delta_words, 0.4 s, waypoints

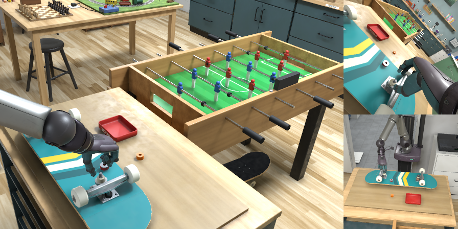R -159 644 766, 4 100 6, 59 -8 80, 37, tips 15 21 125, 24 73 125, 6 73 125, -10 40 66, -21 39 59. Camera 774, 3 52 85, 100 -6 0

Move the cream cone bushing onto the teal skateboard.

R right 1 down 7 near 1 tipaway 0 close 3t500503500i500499500m500499500l500500500
